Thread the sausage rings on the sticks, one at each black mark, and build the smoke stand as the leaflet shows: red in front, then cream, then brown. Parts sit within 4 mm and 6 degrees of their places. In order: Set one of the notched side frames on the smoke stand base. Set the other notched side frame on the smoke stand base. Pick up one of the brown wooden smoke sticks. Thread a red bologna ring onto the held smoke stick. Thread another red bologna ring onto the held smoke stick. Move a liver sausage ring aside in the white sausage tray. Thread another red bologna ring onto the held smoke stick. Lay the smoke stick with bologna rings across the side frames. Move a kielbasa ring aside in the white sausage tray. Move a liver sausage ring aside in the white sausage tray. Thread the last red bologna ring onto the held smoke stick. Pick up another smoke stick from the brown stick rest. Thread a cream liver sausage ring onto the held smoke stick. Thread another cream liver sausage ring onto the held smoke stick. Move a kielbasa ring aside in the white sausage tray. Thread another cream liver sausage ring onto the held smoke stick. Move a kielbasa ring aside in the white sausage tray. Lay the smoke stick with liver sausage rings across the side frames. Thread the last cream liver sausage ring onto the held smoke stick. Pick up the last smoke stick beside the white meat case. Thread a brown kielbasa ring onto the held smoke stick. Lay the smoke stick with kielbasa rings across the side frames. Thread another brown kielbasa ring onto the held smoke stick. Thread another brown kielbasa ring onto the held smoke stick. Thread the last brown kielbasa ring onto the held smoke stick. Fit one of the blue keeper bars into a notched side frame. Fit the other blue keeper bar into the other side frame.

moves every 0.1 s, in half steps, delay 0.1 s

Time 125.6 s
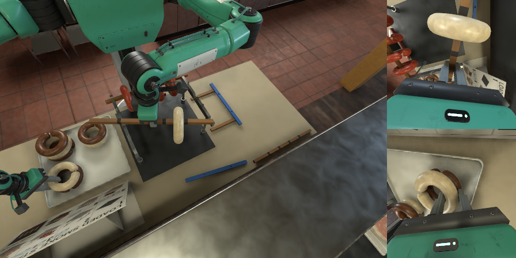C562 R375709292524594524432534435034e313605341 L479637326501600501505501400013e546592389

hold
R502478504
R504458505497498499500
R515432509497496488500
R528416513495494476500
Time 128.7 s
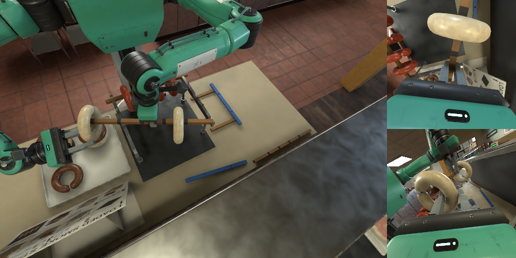C562 R435641315592491537538526411033e310610344 L479637326501600501505501400013e546592389

R589498508
R591498507e561514455
R589498508e567510454
R585498507
R575500505
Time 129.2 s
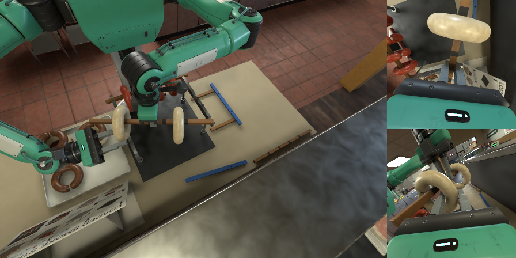C562 R459642317592491537538526411033e325613333 L479637326501600501505501400013e546592389

R557504505
R542506505
R530508504
R524508504
R513504505
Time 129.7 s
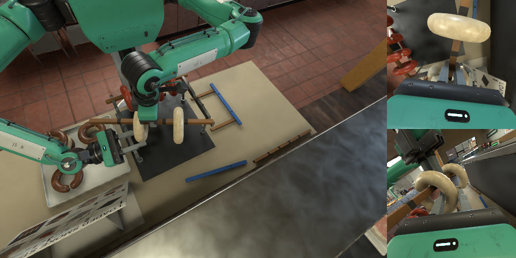C562 R472644317592491537538526411033e337617327 L479637326501600501505501400013e546592389

R504500505
hold
hold
R502498504500502500521
hold
hold
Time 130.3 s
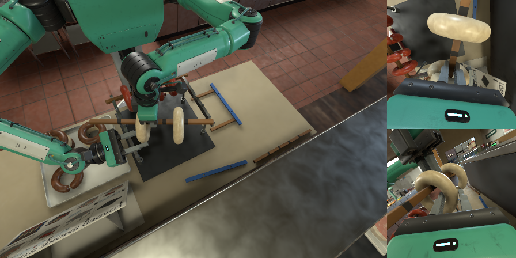C562 R473644317593491536537526411046e338618326 L479637326501600501505501400013e546592389

hold
R489500501
R470500496
R448504493497498503496
R430508492497498508500
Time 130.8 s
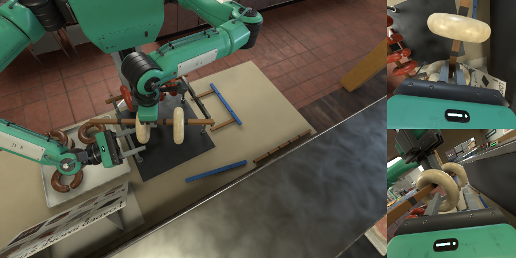C562 R469645316593491536537526411054e336618327 L480637326501600501505501400013e546592389

R418518498492496521500
R402536507485492540500
R390546511482490552500e444428532
R382550512481490559500e449430537 Le497502497
R380552511480488562500e452442540
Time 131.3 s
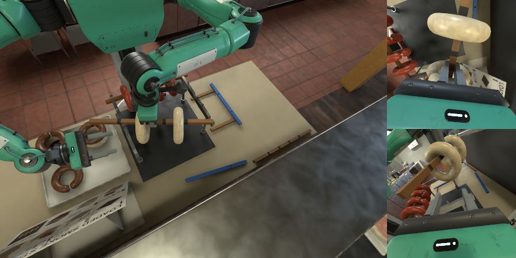C562 R443654316588524540534527410050e320605336 L479637326501600501505501400013e546592389

R375554511478488563500e457470540
R374554509478488563500e456492542
R372552508478488563500e461500540
R370548509480488562500
R369546507480490562500
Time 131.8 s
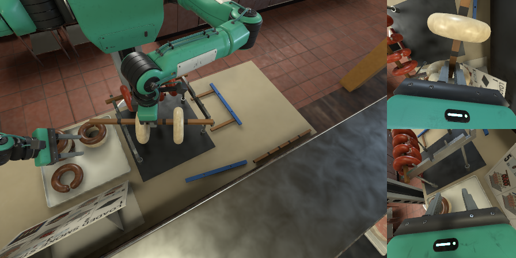C562 R404670318550578537527526407050e304599351 L479637326501600501505501400013e546593389

R369546507478490563500
R369546507478488563500
R382548508481490555500
R405552508485492544500
R434550510491494533500
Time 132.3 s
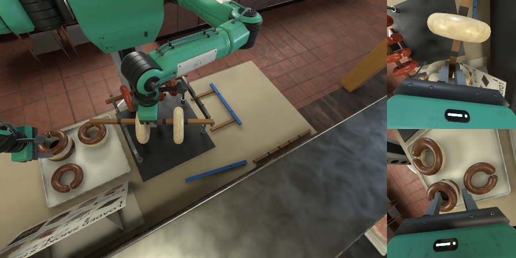C562 R374682319506597524523522405050e298601358 L479637326501600501505501400013e546592389

R465544510495496518500
R486530508497498508500
hold
R500500504
hold
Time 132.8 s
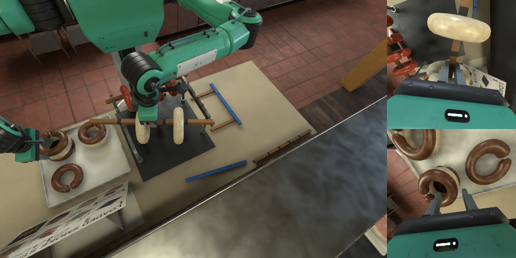C562 R367690320494598521522521405050e298602358 L479637326501600501505501400013e546592389

hold
R498512505
R497526508
R498532510e507510490 Le497498497
R498530510e508512490
R498528510e507508492
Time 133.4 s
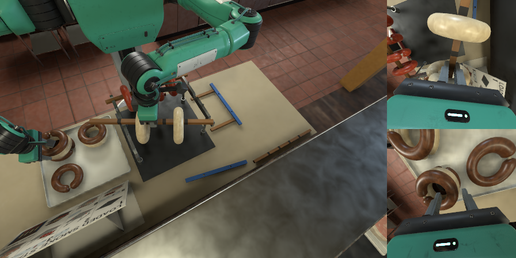C562 R367695321494598521523521405050e298603358 L479637326501600501505501400013e546592389

R499522507e507504492
R499512507e506502495
Re505502496
hold
R499498503501500502460
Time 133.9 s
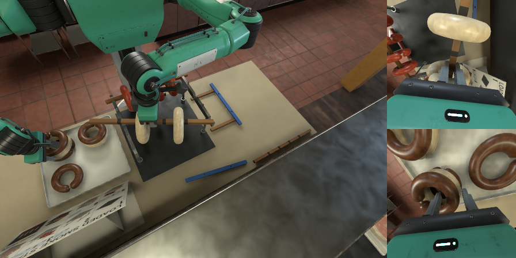C562 R366701322494598521523522405050e299604357 L479637326501600501505501400013e546592389

R501498502500500500460
R501498502500500500460
R502498504498500501490
R502496504498500501490
R501498502500500500490
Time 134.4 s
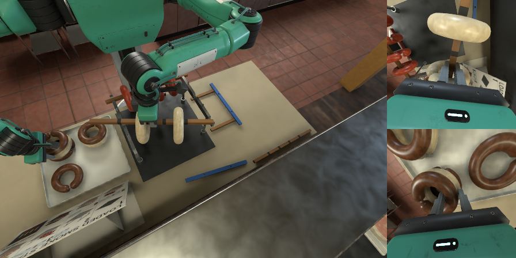C562 R366701322494598521523522405034e299605357 L479637326501600501505501400013e546592389

R501498502
hold
hold
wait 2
R504480498
R507466490
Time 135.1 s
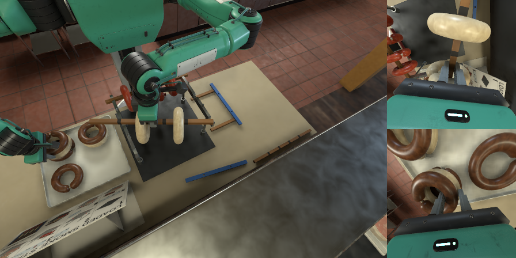C562 R366701322494598521523522405033e299605357 L479637326501600501505501400013e546592389

R519462469
R533468443
R545480420500500500500
R551496410
R551502410e572494427
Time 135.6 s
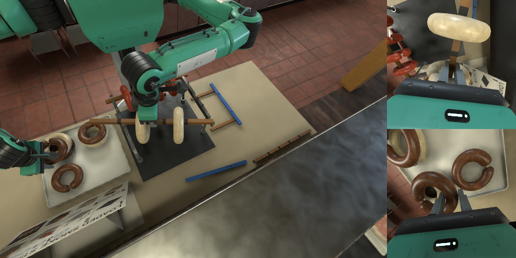C562 R374694307494598521522522405033e306603349 L479637326501600501505501400013e546592389

R546506417e574496435
R533518439e563504449
R522532461498502501500e550514464
R511534482e535514475
R504530494
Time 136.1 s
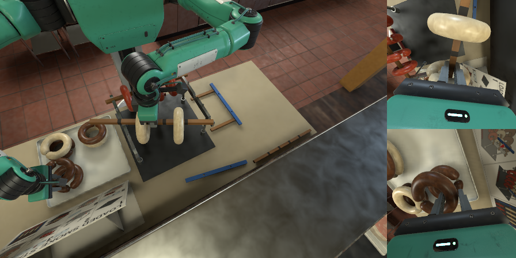C562 R384700290494598521522522405033e322604334 L479637326501600501505501400013e546592389

R501516502
hold
hold
hold
R499506503500498500500
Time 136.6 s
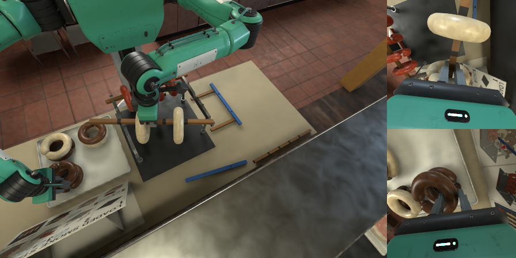C562 R385704289494598520522521405033e324605333 L479637326501600501505501400013e546592389

R500516500
R501518502
R501514502
hold
hold
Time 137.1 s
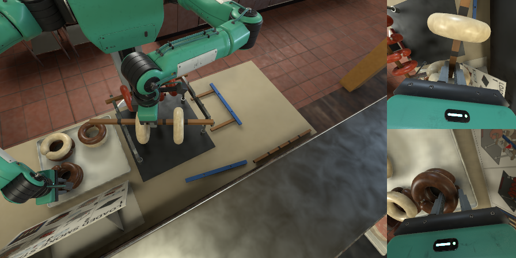C562 R384709289494598520523521405033e326607332 L479637326501600501505501400013e546592389

hold
hold
R502498504500500500517
hold
hold
hold
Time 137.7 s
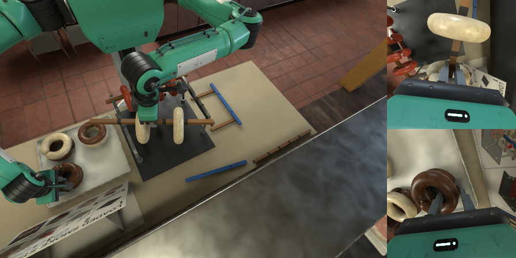C562 R385709289494598520523521405050e326607332 L479637326501600501505501400013e546592389

R499494503
R500478500
R499458498499500498500
R491448513499502494500
R476446533499504487500
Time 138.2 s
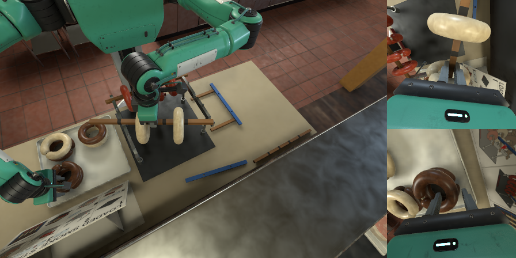C562 R384704288495598520523521405050e324606333 L479637326501600501505501400013e546592389

R455456560495506480500
R442468584495506474500
R436476595496508471500
R438478595497508470500
R449492585496508473500
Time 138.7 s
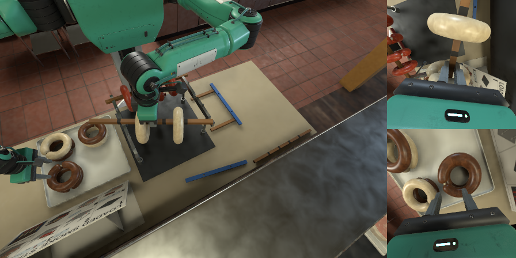C562 R372694305515598516521513403050e300604356 L479637326501600501505501400013e546592389

R463508572496506477500
R485522549499504487500
R499526527501502493500
R505518511501500497500
R502504504
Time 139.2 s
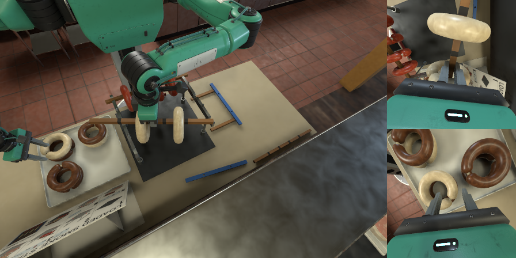C562 R364697321532594513518508402050e288605376 L479637326501600501505501400013e546592389

hold
hold
hold
hold
R500498500
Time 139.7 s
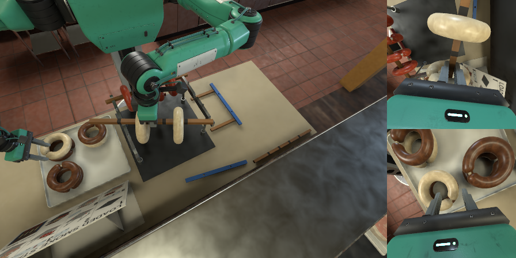C562 R364698321533594513518508402050e288605376 L479637326501600501505501400013e546592389

R500498500
hold
hold
R504512505501502502500
R509528505501504502500
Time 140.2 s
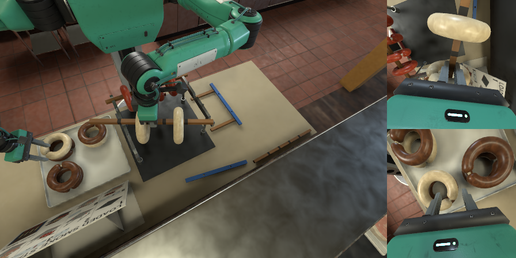C562 R364698321532594513518508402050e288605376 L479637326501600501505501400013e546592389

R511534504
R510532507
R510526507
R508522507
R504512505
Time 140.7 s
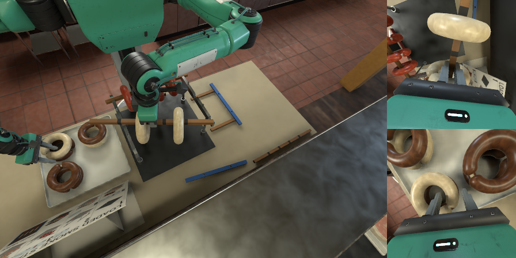C562 R366707322532594513516509402050e291605370 L479637326501600501505501400013e546592389

hold
R502498504
R502498504500502500460
R501498502500502500460
R501498502500500500460
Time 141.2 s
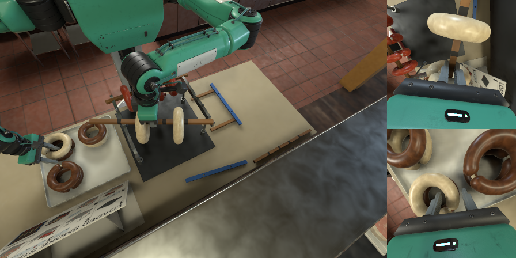C562 R367709322532594513515509402038e292605369 L479637326501600501505501400013e546592389

R502496504500500500490
R502496504498500501490
R499496503498500501490
R499496503500500500490
hold
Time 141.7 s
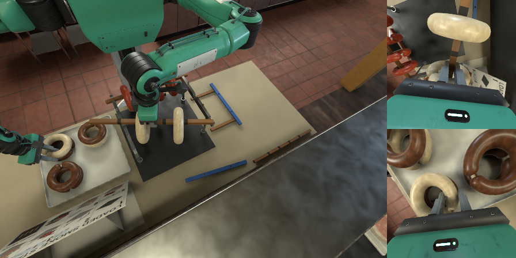C562 R367709322532594513515508402032e291605369 L479637326501600501505501400013e546592389

hold
hold
hold
R502496504
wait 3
R502474504
R508450503501500497500
R525426502504502485500
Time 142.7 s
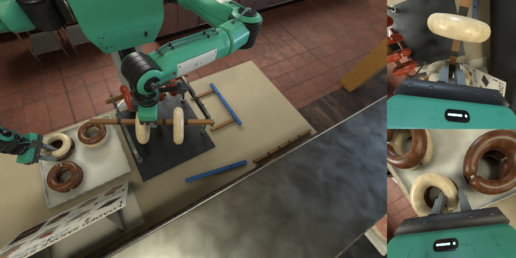C562 R367705322532594513515508402032e291605370 L479637326501600501505501400013e546592389

R544410500508506470500e491502524
R566410494510508456500e495504513
R581418494512510444500e502504499
R587420493514512439500e508502488
R586420491514512439500e511500480
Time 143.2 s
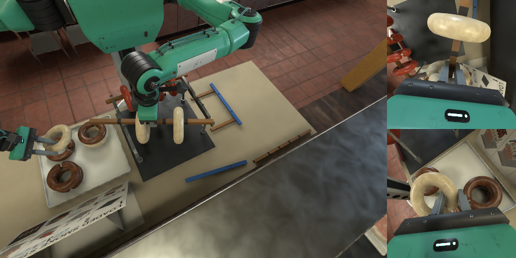C562 R383684321565574517512512401032e289605375 L479637326501600501505501400013e546592389

R585418490514512439500e515500471
R584416490514512439500e517502466
R582418491514512439500e521500460
R578418488514512439500
R576418489514512439500
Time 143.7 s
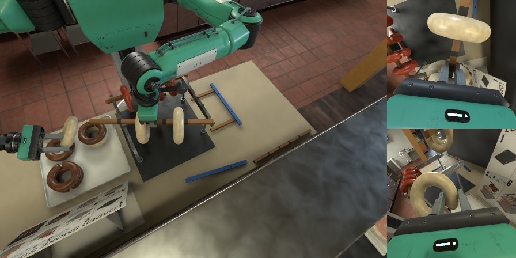C562 R406662317596525515510520402032e292605369 L479637326501600501505501400013e546592389

R574418488515512441500
R568424489513512446500
R558434491511512451500
R542452496509508463500
R528468498506504475500
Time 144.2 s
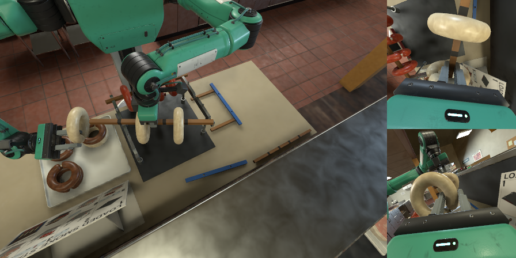C562 R423642314597474504511527404032e301607355 L479637326501600501505501400013e546592389

R514482502503502488500
hold
hold
hold
hold
hold
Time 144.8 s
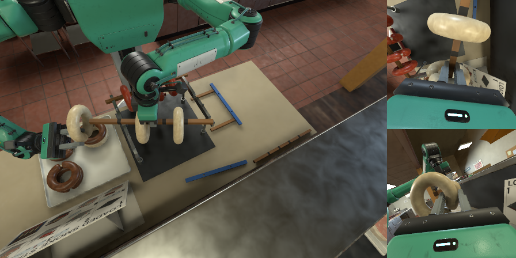C562 R426640313594467502512528405032e304609351 L479637326501600501505501400013e546592389

hold
R502498504
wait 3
R518500510
R538502511501502497500
R562500511
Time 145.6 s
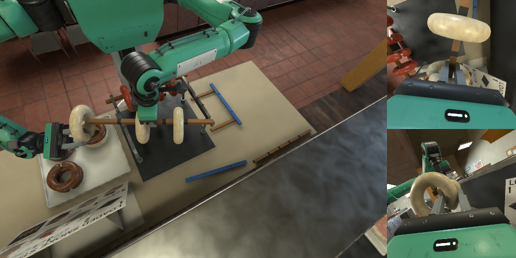C562 R428640314594466502512528405032e305609350 L479637326501600501505501400013e546592389

R580498507e555510446
R585500507
R580500507
R562502507
R545506506
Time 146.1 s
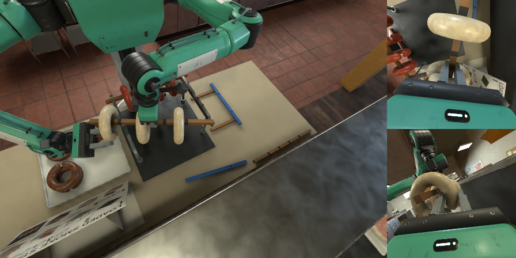C562 R450642315594466501511528405032e320614337 L480637326501600501505501400013e546592389

R531508506
R524508504
R515504504
hold
hold
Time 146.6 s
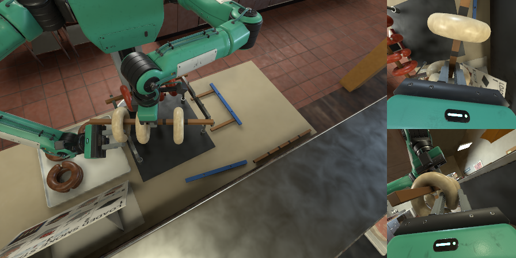C562 R456644316594466501511528405032e324616334 L479637326501600501505501400013e546592389

hold
hold
R500498504500500500522
hold
hold
hold
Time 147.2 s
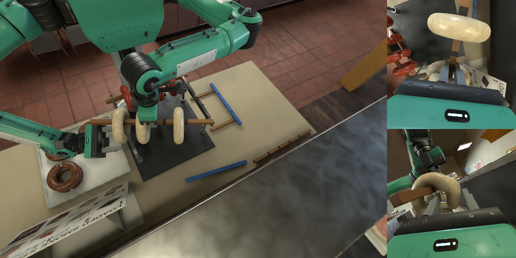C562 R456644316594466501511528405054e324616334 L480637326502600501505501400013e546592389

R497500503
R481502502
R461508502498498501496
R445514505496494506500
R440522508492486512500e471470518
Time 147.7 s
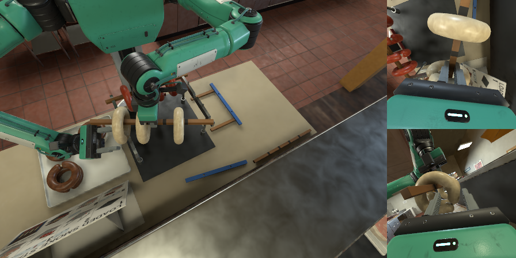C562 R448646316594467503513527405050e319615337 L479637326502600501505501400013e546592389

R450530512485476525500
R465540516478466534500
R468546517476460539500 L503494503501512502500
R465548516475456542500e511474491 L502494504500530500500
R463546515474456545500e513482490 L502494504498550501500
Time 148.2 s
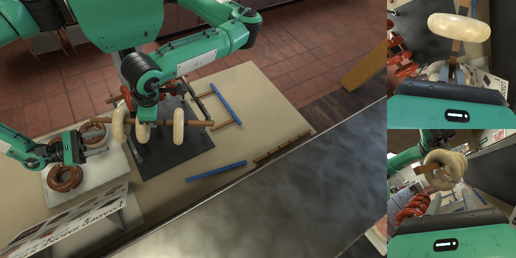C562 R437656319595495532533518407050e316606339 L480637326502600501498501400013e546592389

R460548514474458545500e517484484 L500494504498564501500
R458548515473458543500e523484483 L502492504500576500500e500502500
R457546516473458541500e525486482 L502492504500584500500e497498497
R454546519471458542500e523484483 L502492504500588500500e500500500
R451544522468458541500e521480484 L502494504500588500500e500506500
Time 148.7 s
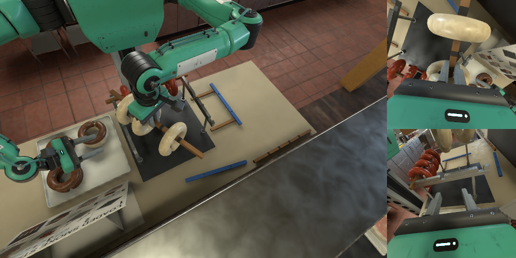C562 R425669322568540561561515422050e319602336 L480637326502600500434501425013e546593389

R447542529465460538500e512484492 L502492504500588500500
R445540534462460537500e502486499 L502494504500586500500
R442538542459462534500e494496505 L501492502500586500500
R440534547454462530500e483492512 L501492502500588500500
R437532560452464524500e466498527 L502494504500588500500
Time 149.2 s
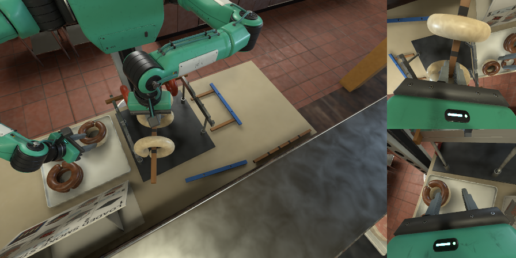C562 R410681330526578556581515443050e319598336 L480637325501600499400501499013e547594389

R437526569449466519500e452508540 L502494505499588498500
R437524573447468513500e443516553 L502494505499588498500
R438522572445468510500e444524556 L502490504500588500500
R448532564451472509500e457530546 L502494504502588499500e497508497
R459540550461478507500e477524531 L501492502501584497500
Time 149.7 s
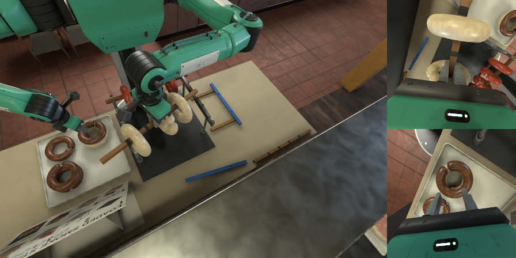C562 R392689348502599516594503466050e305601349 L480637325499600499434500575013e548596390

R477542531476486505500e492520512 L501494502501576497500
R490536516490494502500 L503496503500566500500
R497520508496498502500 L503494503500550500500
L502494504499532498500
L500492504499516498500
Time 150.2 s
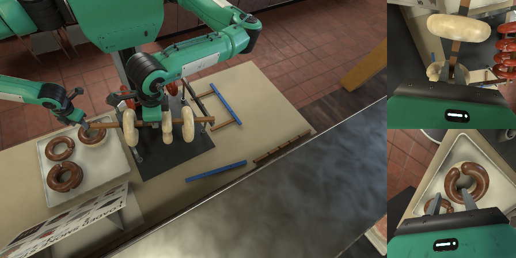C562 R388698353499600501596501474050e302606353 L481637325499600500490500599013e547597389

R499498503
hold
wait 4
R501498502
hold
hold
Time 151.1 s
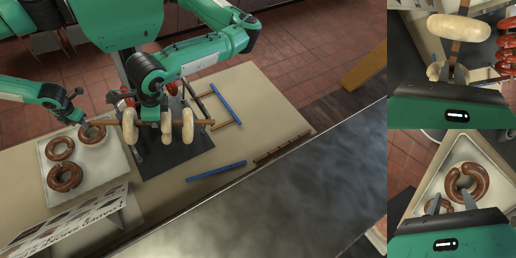C562 R388698353499600501596501474050e302606353 L480637325499600500494500600013e547597389

R499498503
hold
R500506504
R498520505
R498532505
R498534505
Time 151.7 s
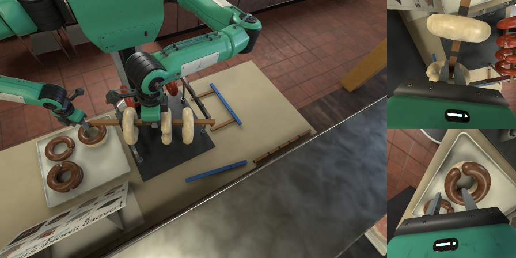C562 R387700353499600501596501474050e303607352 L481637325499600500494500600013e547597389

R499532503500500500500e509518491
R499528503
R500520504
R502508504500500500500
R501500502
